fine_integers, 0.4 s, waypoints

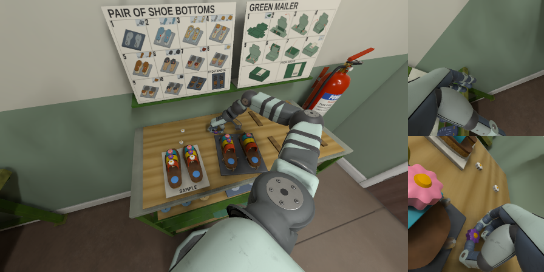R 453 -438 887, 2 0 -100, 70 71 1, 10, tips 14 23 91, 15 53 92, 5 37 62, -9 34 55. L 448 356 1106, 0 0 -100, -100 0 0, 81, tips 13 10 103, 18 -89 104, 3 -89 105, -11 -90 102. Base. Head -41 49. Camera 111 -52 1453, 49 -43 -76, -66 -75 0
45305,-43814,88666,11912,28917,162,969,1434,2265,9064,1468,5323,9152,530,3664,6203,-888,3422,5493,44832,35621,110600,22204,-22207,-21,8060,1259,1027,10332,1776,-8898,10428,336,-8947,10526,-1057,-9014,10208,0,0,0,-7194,8586

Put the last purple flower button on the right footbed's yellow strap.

45260,-43834,88549,11910,28933,150,0,1430,2685,8917,1513,4892,9010,533,3671,5692,-889,3426,5158,44837,35610,110605,22200,-22201,7,8060,1259,1026,10333,1776,-8897,10428,336,-8946,10526,-1057,-9014,10208,12,37,-1,-7142,8585
